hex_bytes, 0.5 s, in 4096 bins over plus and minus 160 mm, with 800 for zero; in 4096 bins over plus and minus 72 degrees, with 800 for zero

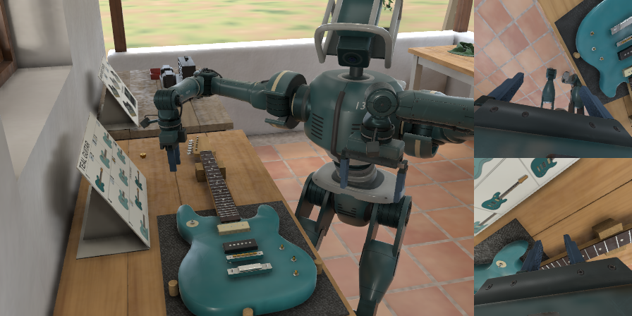R -203 619 1300, 5 100 -2, 11 1 99, 42. L 288 500 906, 0 100 0, -84 0 55, 110. Base. Camera 745, -1 42 91, 100 2 0

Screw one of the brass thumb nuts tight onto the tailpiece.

B51CF47CA8078158819E4800800800800800800000800800800
